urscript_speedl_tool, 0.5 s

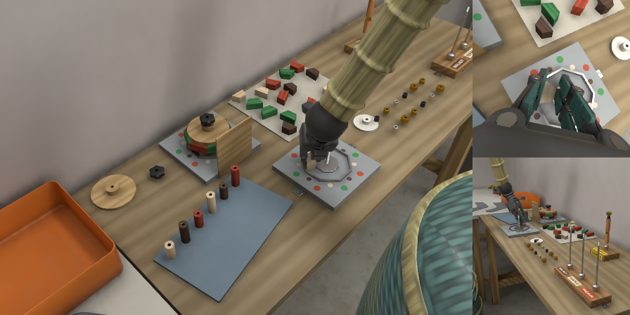R 171 805 809, 1 87 50, 100 0 -2, 24. Camera 865, -2 71 70, 100 2 0

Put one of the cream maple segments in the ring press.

speedl(in_tool([0.000, 0.000, 0.000, 0.00, 0.00, 0.00]), a=5)
rq_move(166)
